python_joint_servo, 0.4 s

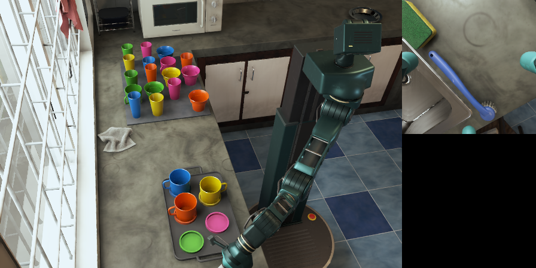R joints 47 66 50 -21 -70 -155, 506 -526 188, 5 -16 -99, -28 94 -17, 120, tips 0 -69 152, 60 34 153, -59 34 152. Torso joints 598. Base. Camera 1051 -766 1375, -70 18 -69, 23 97 1
arm.servo_j([0.820, 1.148, 0.872, -0.367, -1.227, -2.701])
arm.gripper.move(0.120)
arm.move_thumb(0.000, -0.069, 0.152)
arm.move_index(0.060, 0.034, 0.153)
arm.move_middle(-0.059, 0.034, 0.152)
torso.move(0.598)
base.move(0.000, 0.000, 0.000)

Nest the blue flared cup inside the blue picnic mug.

arm.servo_j([0.822, 1.144, 0.883, -0.365, -1.233, -2.704])
arm.gripper.move(0.121)
arm.move_index(0.060, 0.035, 0.153)
arm.move_middle(-0.060, 0.034, 0.152)
base.move(-0.041, 0.000, -0.004)
